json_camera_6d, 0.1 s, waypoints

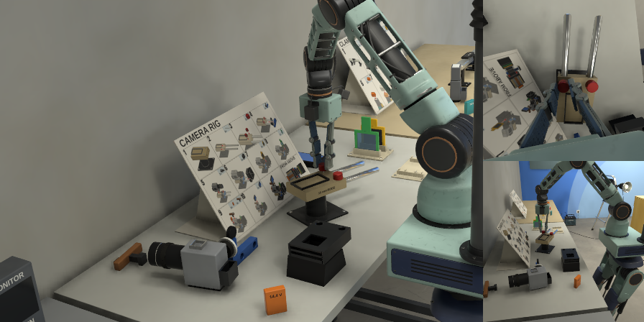R 218 -2 1916, 9 92 37, 75 18 -63, 23. Base. Camera 870, -10 -92 -38
{"arm": {"position": [0.218, -0.002, 1.916], "rotation": [0.653, -0.333, 0.681, 0.753, 0.184, -0.632], "gripper": 0.023}, "base": [0.000, 0.000, 0.000]}

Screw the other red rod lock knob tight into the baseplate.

{"arm": {"position": [0.218, 0.001, 1.917], "rotation": [0.659, -0.341, 0.671, 0.746, 0.181, -0.641], "gripper": 0.000}, "base": [0.000, 0.000, 0.000]}
